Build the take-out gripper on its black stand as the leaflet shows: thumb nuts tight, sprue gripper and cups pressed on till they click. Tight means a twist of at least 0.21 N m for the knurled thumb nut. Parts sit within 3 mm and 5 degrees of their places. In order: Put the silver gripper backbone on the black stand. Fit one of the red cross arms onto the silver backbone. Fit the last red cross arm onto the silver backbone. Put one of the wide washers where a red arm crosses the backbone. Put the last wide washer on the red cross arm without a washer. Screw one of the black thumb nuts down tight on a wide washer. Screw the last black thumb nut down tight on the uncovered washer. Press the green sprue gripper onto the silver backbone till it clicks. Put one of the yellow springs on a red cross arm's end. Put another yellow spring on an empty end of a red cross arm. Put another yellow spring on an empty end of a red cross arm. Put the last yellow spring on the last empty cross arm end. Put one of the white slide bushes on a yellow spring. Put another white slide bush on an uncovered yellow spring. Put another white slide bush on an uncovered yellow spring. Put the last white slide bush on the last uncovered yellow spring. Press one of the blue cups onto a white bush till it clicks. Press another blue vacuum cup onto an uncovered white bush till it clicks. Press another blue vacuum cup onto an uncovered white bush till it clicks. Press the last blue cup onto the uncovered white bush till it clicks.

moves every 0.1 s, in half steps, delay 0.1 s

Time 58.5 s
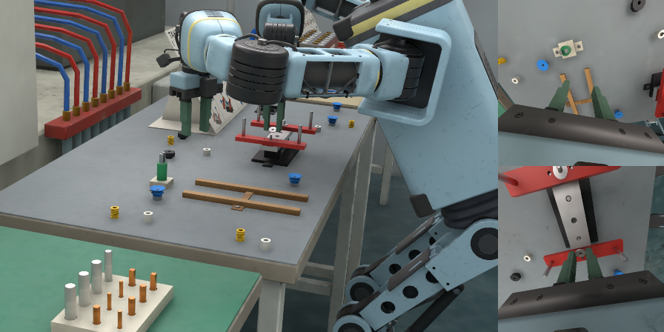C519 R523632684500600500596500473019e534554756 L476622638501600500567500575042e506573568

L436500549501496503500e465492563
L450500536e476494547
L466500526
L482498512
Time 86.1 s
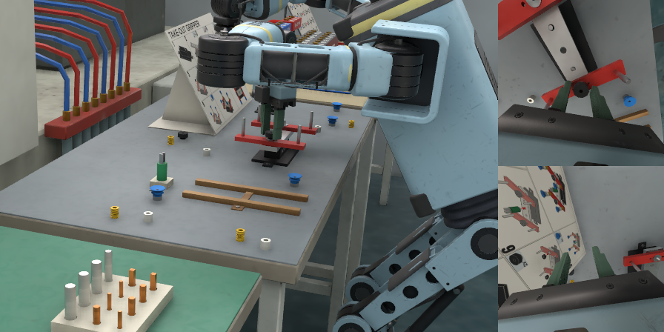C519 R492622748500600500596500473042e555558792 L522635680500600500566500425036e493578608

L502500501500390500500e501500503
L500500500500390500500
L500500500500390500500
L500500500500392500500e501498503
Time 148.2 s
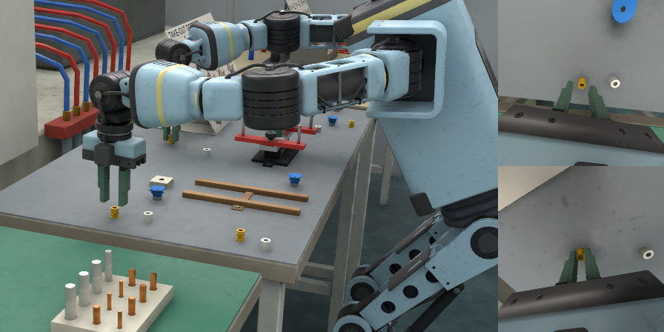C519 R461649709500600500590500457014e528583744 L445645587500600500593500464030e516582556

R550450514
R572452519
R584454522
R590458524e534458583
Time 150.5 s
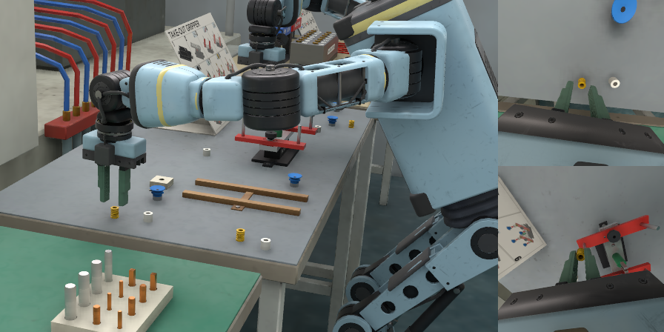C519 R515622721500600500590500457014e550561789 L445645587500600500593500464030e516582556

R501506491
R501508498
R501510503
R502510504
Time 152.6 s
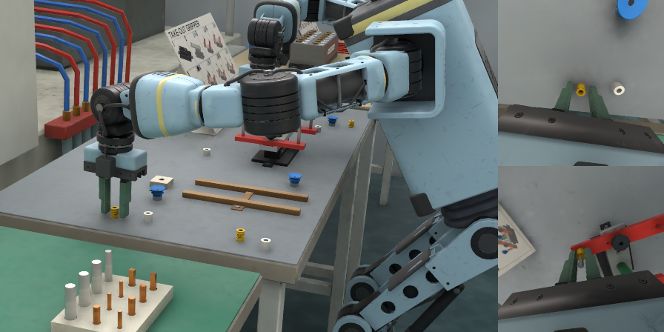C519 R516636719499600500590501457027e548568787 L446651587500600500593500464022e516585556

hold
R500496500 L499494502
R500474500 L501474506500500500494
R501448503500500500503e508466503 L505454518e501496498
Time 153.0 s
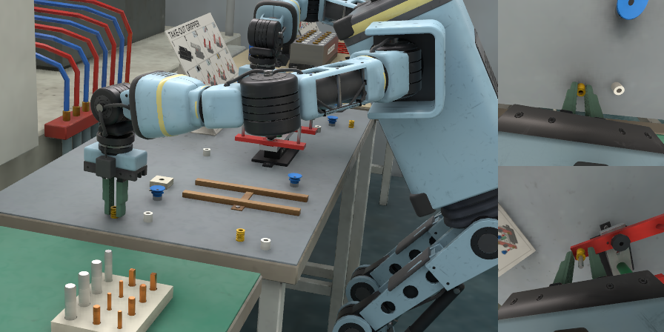C519 R516635719500600500590501457027e548568787 L446651587500600500593500465015e515585556

R510430521 L516452549e495480504
R520430542 L528464581e487476513
R532458572 L532470600
R542488595 L535478605
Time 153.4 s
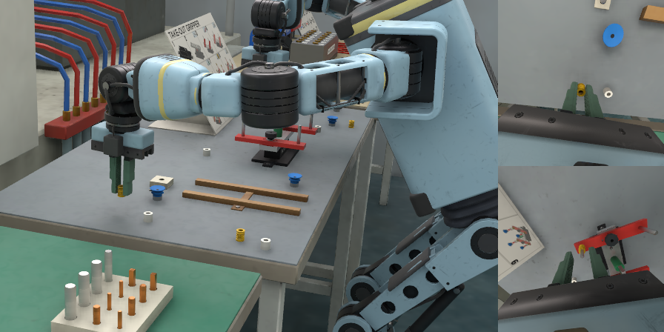C519 R518622723499600500590501457030e553561791 L449642597499600500593501464015e515581557

R547504603 L535480605
R546506600 L534480604e469492539
R545506595e599516554 L532480603e467488545
R540504587e590512541 L532480603e467490550
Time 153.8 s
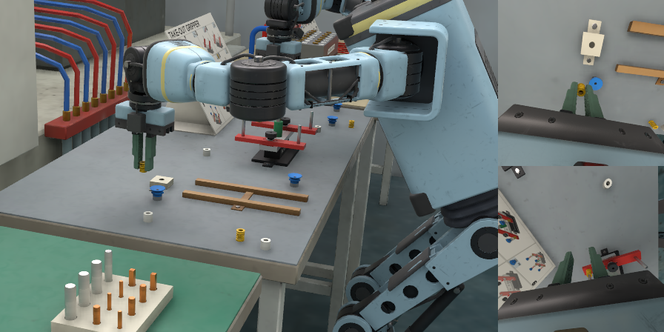C519 R527621744499600500590501457030e573564807 L456637620499600500593501464015e509580564

R529502568 L534478604
R519504544 L535482603
R510502521 L532480603
L532480603e469488575
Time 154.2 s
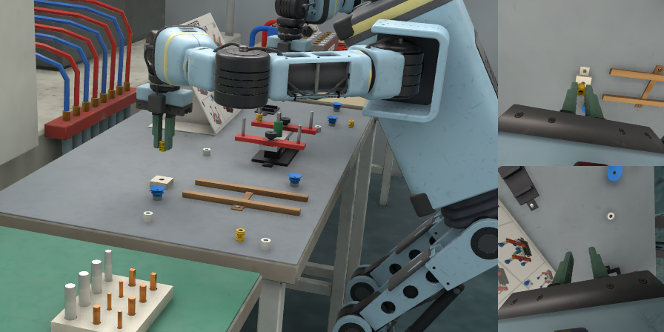C519 R534622759499600500590501457030e589567813 L464633642499600500593500465015e502578575

L532480603e472484578
L532480603e476486580
L533482602501498498500e479492585
L532478603e484488588
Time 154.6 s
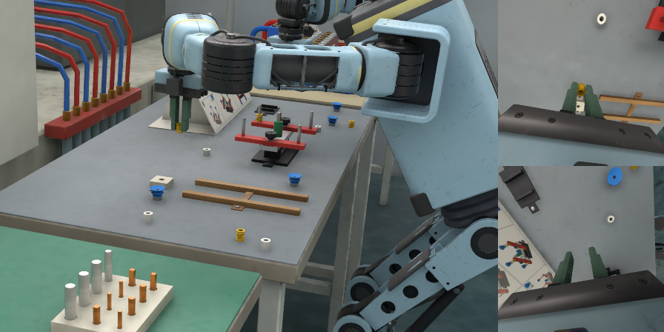C519 R535622760500600500590500457030e589567814 L471629665500600500593500464015e496576592

L534480604
L534480604
L532478603
L532480603
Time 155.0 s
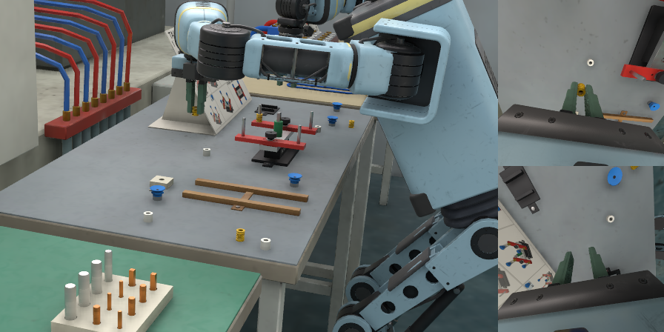C519 R535622760500600500590500457030e589567814 L479623690501600500594499465015e494573617

L529482597e513482595
L526484587501500503500
L521486567
L514492543
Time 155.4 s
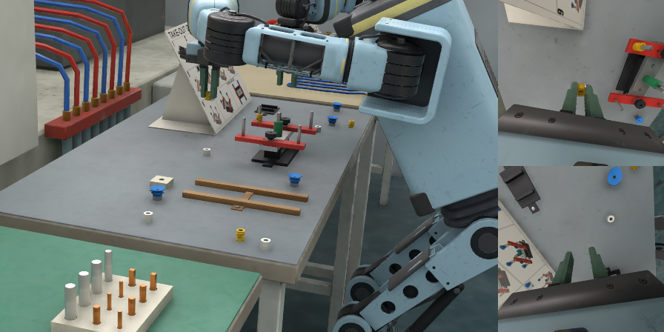C519 R535622760500600500590500457030e589567814 L484620708500600500594500465015e496571632

R500500500 L507494522
hold
hold
hold
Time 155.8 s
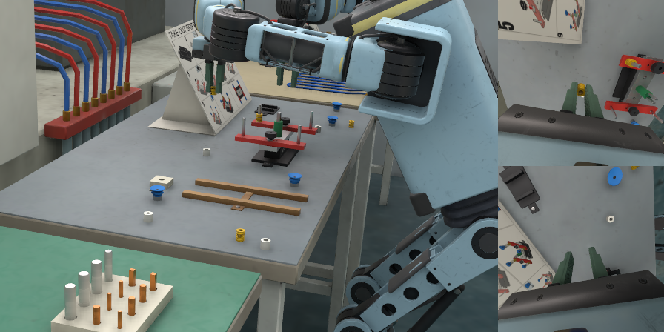C519 R535622760500600500590500457030e590567814 L487619714500600500594500465015e498570638

B497502500
B490508500
B480516500
B471524499
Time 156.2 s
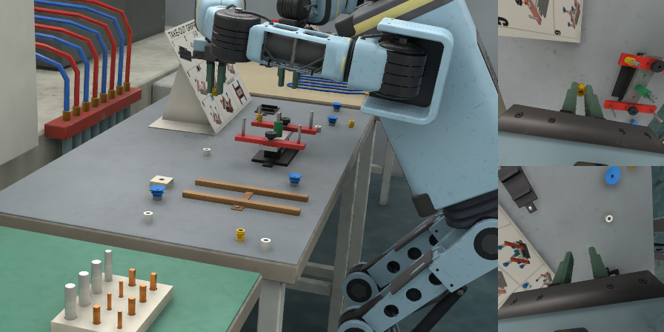C519 R536623758500600500590500457030e591567812 L488619712500600500594500465015e499570636

B466529499
B464530499
B466528500
B471523500
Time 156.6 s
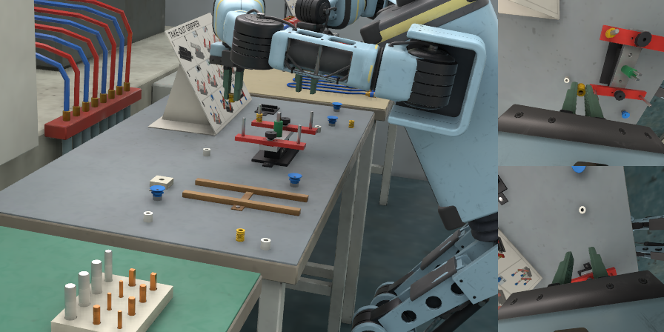C519 R548622741500600500590500457030e601567797 L500619696500600500594500465015e509570622

B479517500
B490508499
hold
hold
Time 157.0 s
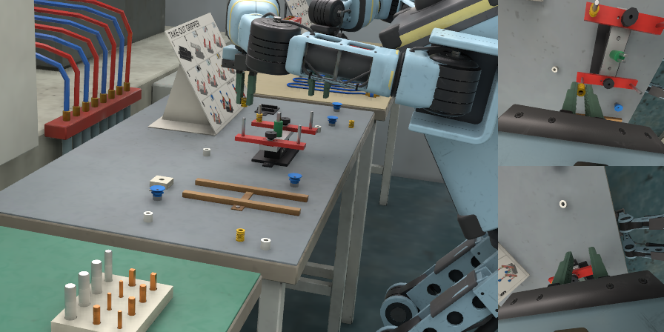C519 R554622733499600501590501457030e609567787 L506618687499600500594501465015e516570612

hold
hold
hold
hold
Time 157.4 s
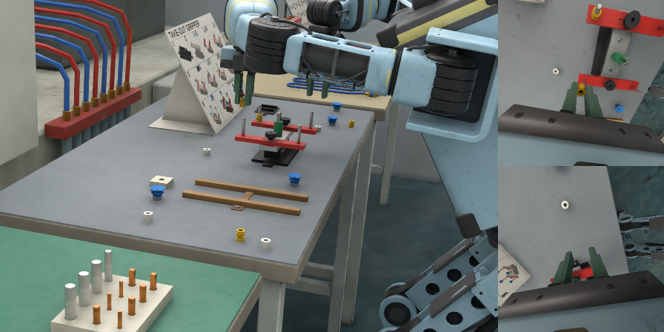C519 R554622734500600500590500457030e608567788 L505619688500600500594500465015e516570613

hold
L501512498
L502520497
L501518496
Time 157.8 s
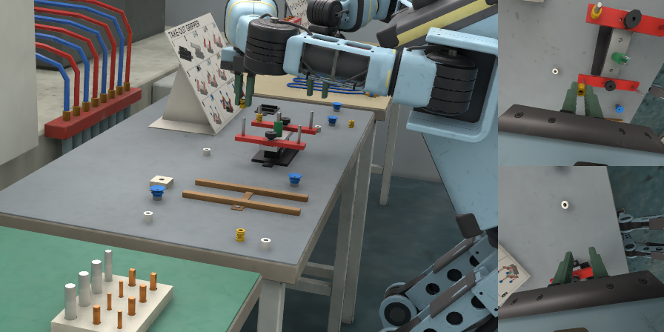C519 R554622734500600500590500457030e608567788 L505621688500600500594500465015e516572612

L499510497
hold
hold
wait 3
L501502491
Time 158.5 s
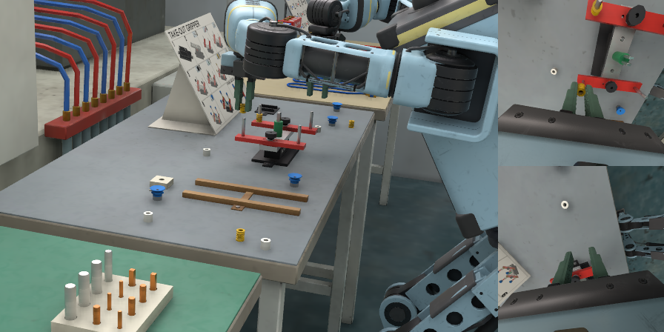C519 R554622734500600500590500457030e608567788 L505622688500600500594500465015e516572611

L505502482
L506504480
L504504483
L501506491
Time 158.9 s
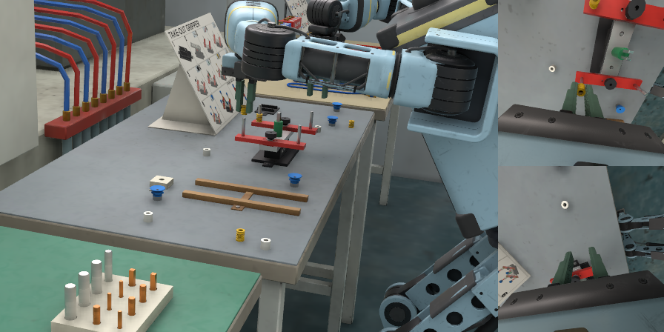C519 R554622734500600500590500457030e608567788 L506623685499600500594501465015e515573608

L501508498
L501510503
L501510503
L502510501
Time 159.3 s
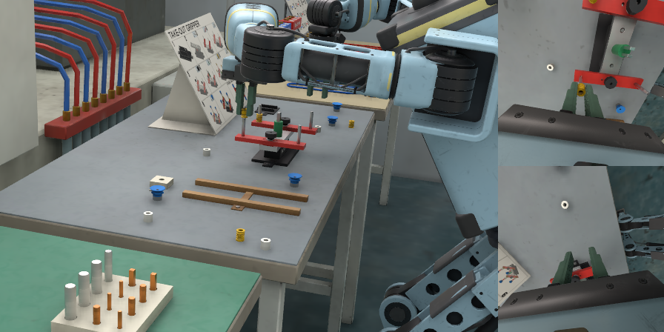C519 R554622734500600500590500457030e609567788 L506624684500600500594500465015e514574608

L500510500
hold
hold
hold
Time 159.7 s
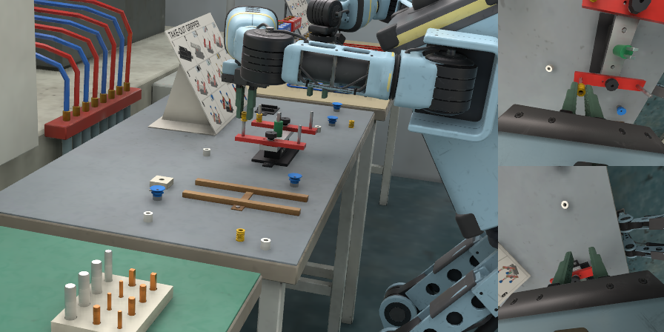C519 R554622734500600500590500457030e608567788 L506626684500600500594500465015e514575608

hold
R513510516500498500500 L501520498
R527520535500496500500 L501540498
R541530554498494499500 L500546500
R552536566498490499500 L500536500
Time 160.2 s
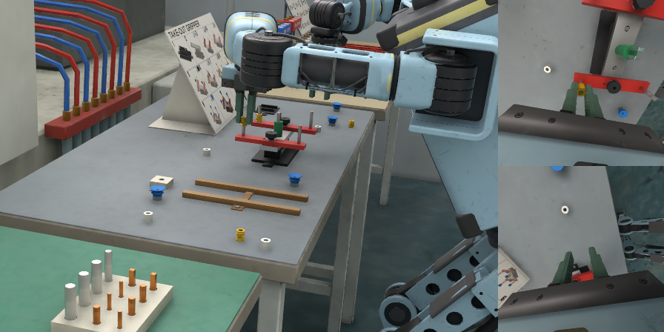C519 R556624737500600500591500458030e613569789 L506630684500600500594500465015e514577607

R556540571500490500500 L500522500500502500500
R556542571502490501500 L502510501500502500513
R557542574502490501500
R557542574500490500500
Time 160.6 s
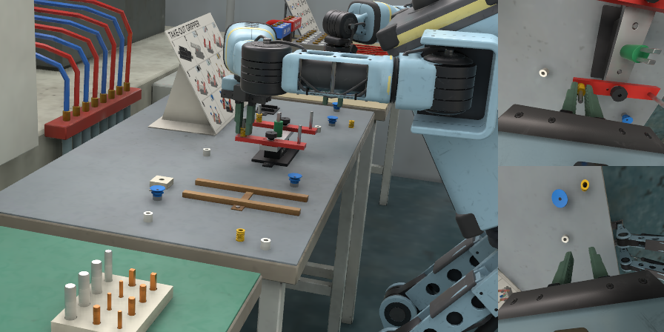C519 R568633752500600500594500465030e634576791 L506636684500600500593500464015e514580607

R554540570500490500500
R549536564500492500500 L498496499e500490500
R539530553501494498500e555514482 L498474499
R529522539 L501448496500498500503
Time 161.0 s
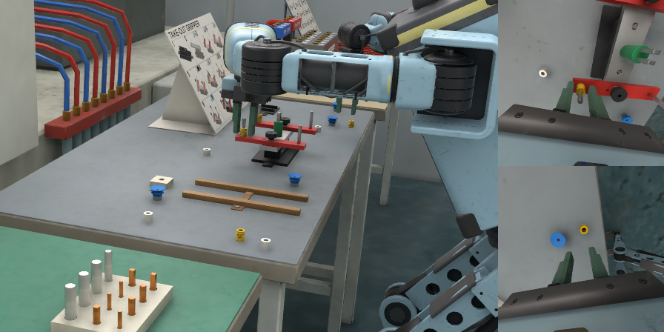C519 R580641767500600499596500471030e654580787 L506635684500600500593500464028e514579607

R517512521 L501436477
R506506509502500501500 L501438452
L499470422499498497500e488482427
L500504399499496497500e489500401
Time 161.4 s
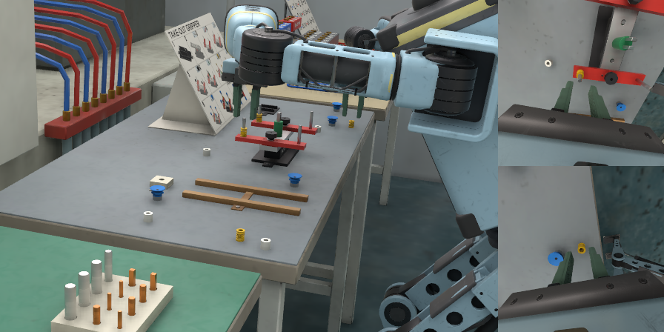C519 R584645773500600500596500473030e659582785 L506623679499600500594501465031e513573602

L500522392500494500500e494512390
L499526389500494500500e501518390
L501526390498494499500e509514396
L501524390e518512394
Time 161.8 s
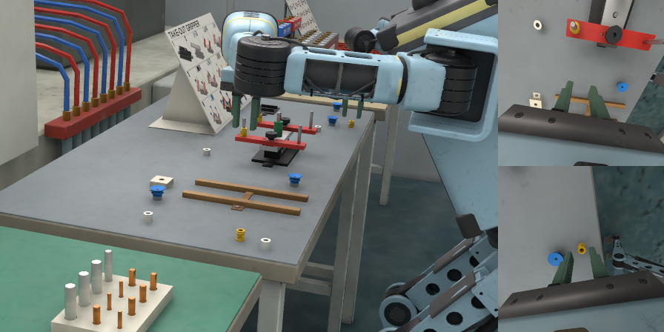C519 R584645773500600500596500473030e660582785 L506627653499600500595501469031e513576573

L500522392499496497500e525512394
R500500500 L501524390499494497500e533514392
L501522390500494500500e541512400
L500522392500496500500e548510402
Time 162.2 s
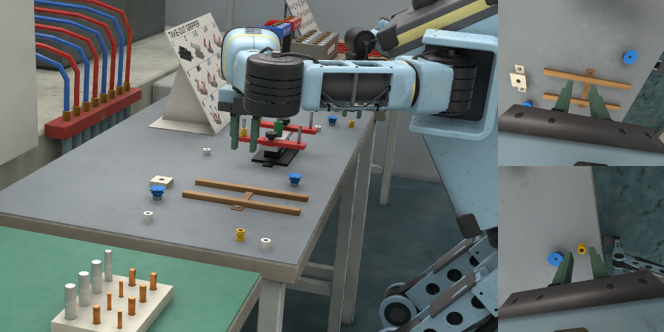C519 R584645773500600500596500473030e659582785 L506631632500600500596500472031e517578556

L500524392498496499500e554508408
L500524392498494499500
L500524392500494500500
L501522390500494500500
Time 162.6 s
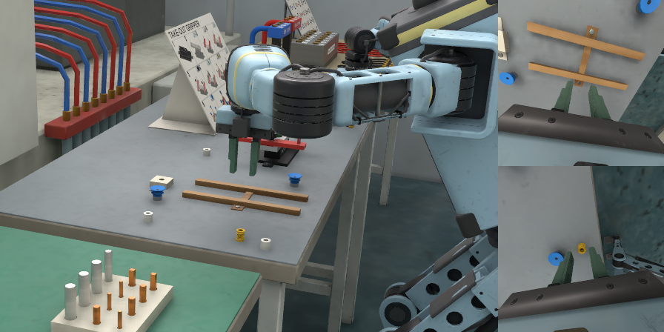C519 R584645773500600500596500473030e659581785 L506636609500600500597500476031e529580535

L499522389
L499524393498496499500
L500524399500494500500
L499520408
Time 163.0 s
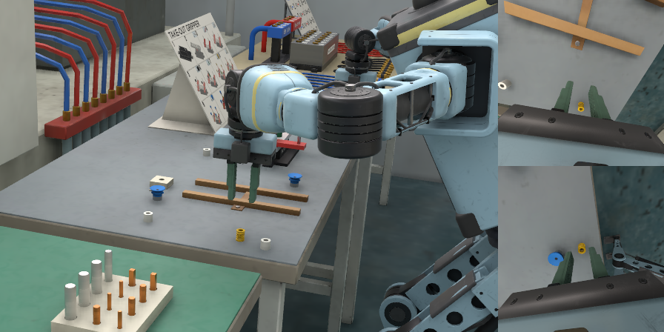C519 R584645773500600500596500473030e659581785 L506641585500600500598500479031e546581519

L499516430
L499512454
L501506477
L500502493
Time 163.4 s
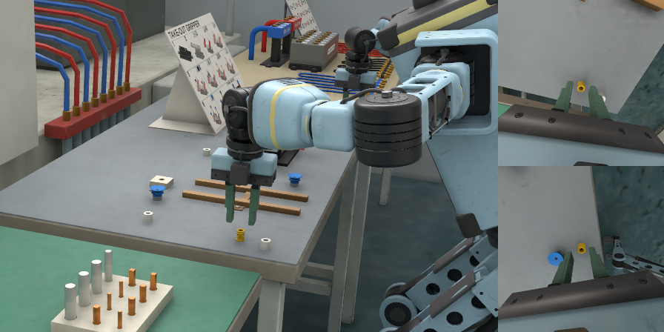C519 R584645773500600500596500473030e659581785 L506645569500600500598500481031e557581512

hold
hold
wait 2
L499500502
hold
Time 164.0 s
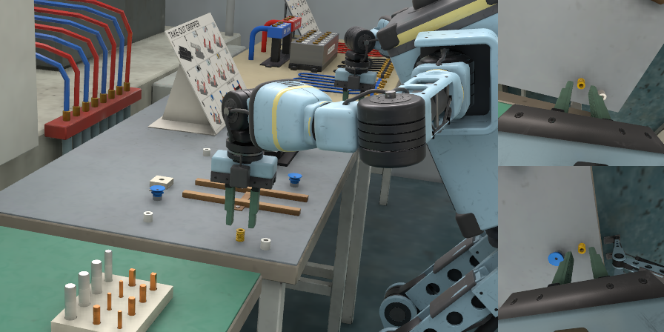C519 R584645773500600500596500473030e659581785 L506645568500600500598500481031e558580512

hold
hold
R503512499
R503524499
R503528499
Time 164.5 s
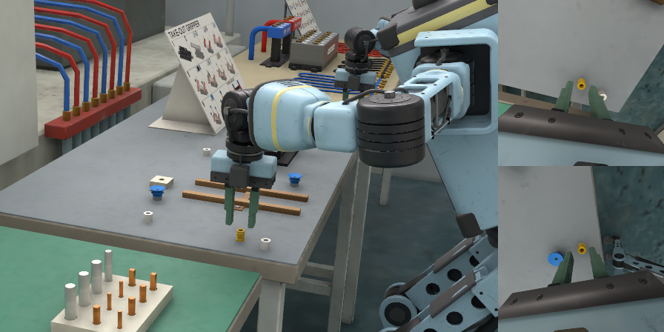C519 R584646773500600500596500473030e659581785 L506645569500600500598500481031e557581512

R500524500
R500516500
hold
R500502500
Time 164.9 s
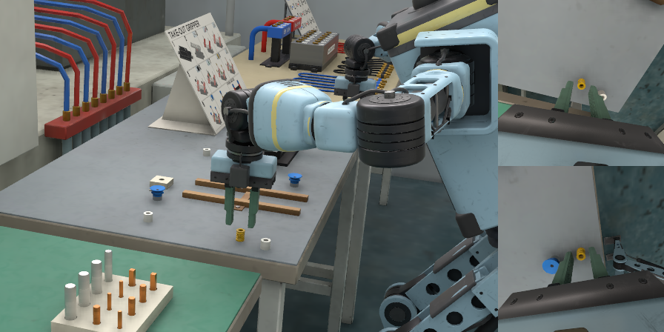C519 R584651773500600500596500473030e659581786 L506645569500600500598500481031e557581512

R500502500500500500479
hold
R500500500
hold
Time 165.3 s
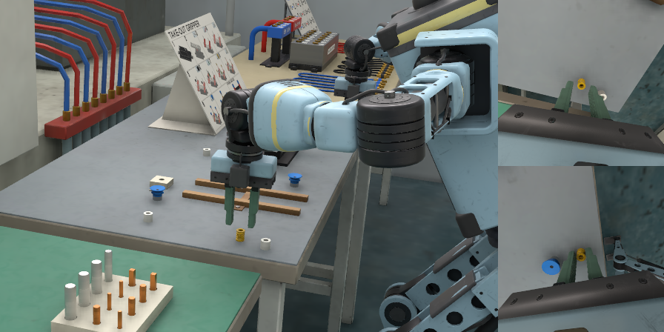C519 R584651773500600500596500473014e659581786 L506645569500600500598500481031e557581512

R500496500
R498476496500500500494
R493456488e498506499
R479448462
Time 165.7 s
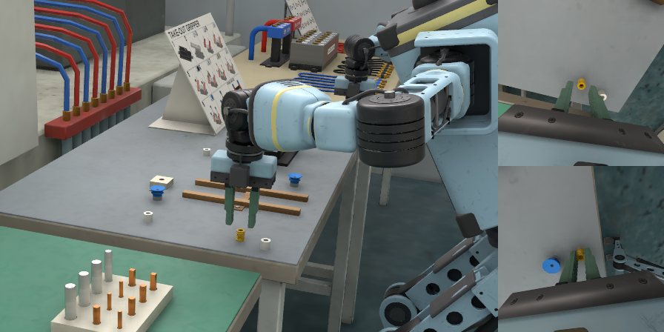C519 R584649772500600500596500473014e659581786 L506645569500600500598500481031e557581512

R466452436
R454460421 L499498502
R453466416498500499500
R452468413 L500500500
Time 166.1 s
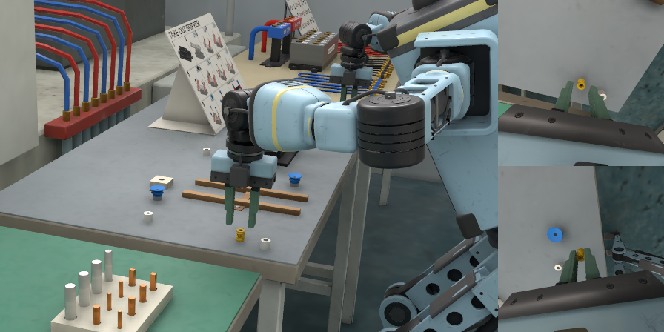C519 R577639761500600501596500473014e649580789 L506645569500600500598500481031e557581512

R451468415
R453470416e392468503
R453468416e390462492 Le498496499
R453468416e390464484
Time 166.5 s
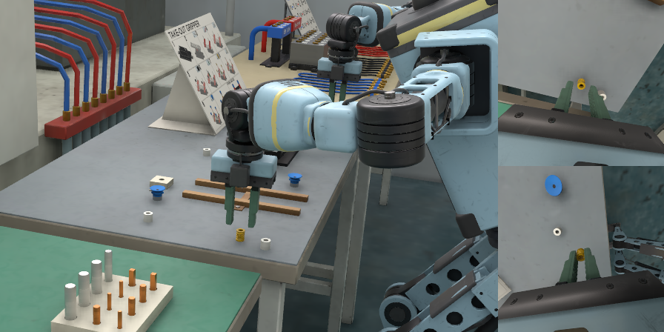C519 R567632742500600500596500473014e626574791 L506645569500600500598500481031e557580512

R453468416e389466472
R452470417e394466465
R457474423e407468462
R465480438
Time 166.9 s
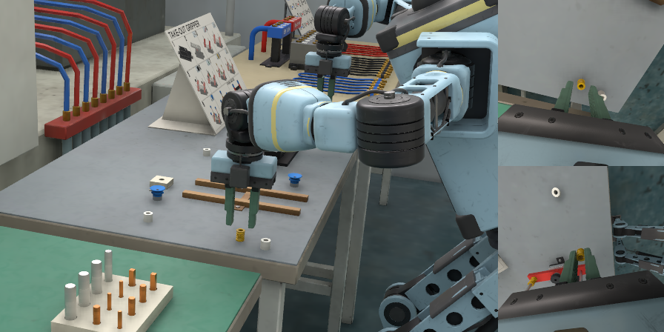C519 R557625724500600500596500473014e602567786 L506645569500600500598500481031e557581512

R475492452
R484496473
R493498488
hold
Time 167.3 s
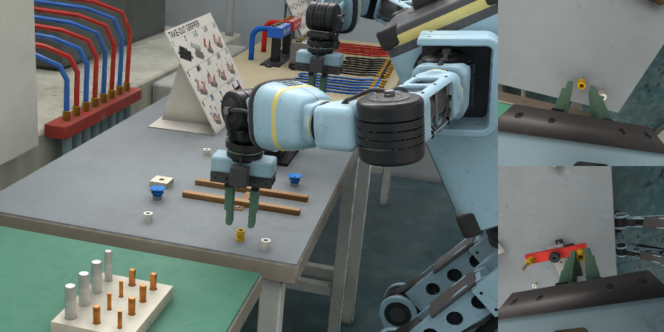C519 R550622713500600500596500473014e590563779 L506645569500600500598500481031e557580512

hold
hold
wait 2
R495502489
R490502479
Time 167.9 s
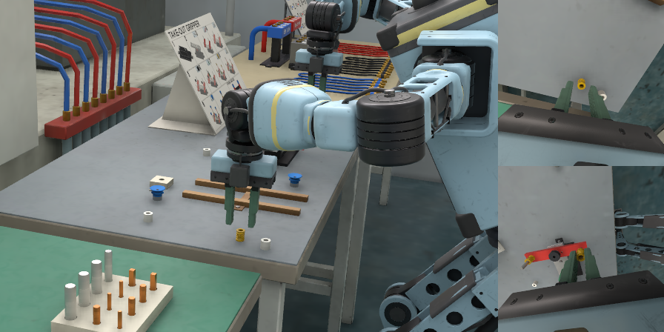C519 R550622713500600500596500473014e589563779 L506645569500600500598500481031e557580512

R488502478
R491504482
R495506489
R499508497
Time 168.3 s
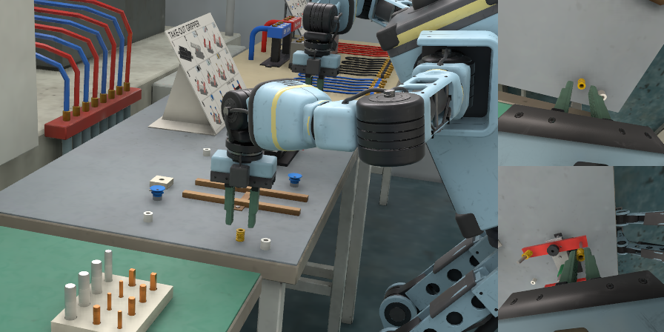C519 R548623709500600500596500473014e585563776 L506645569500600500598500481031e557580512

R501510503
R502510504
R502510501
R500510500
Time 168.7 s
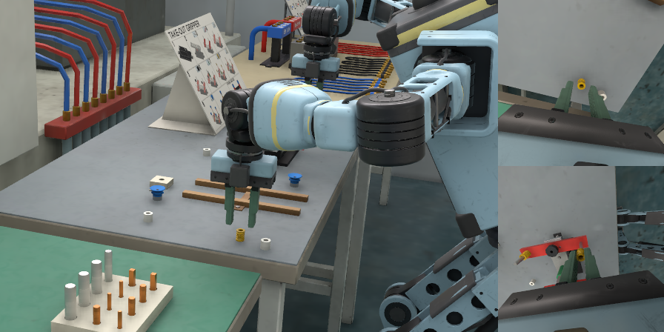C519 R548625709500600500596500473014e584564776 L506645569500600500598500481031e557580512

hold
hold
hold
R500520500 L500502500500492500500
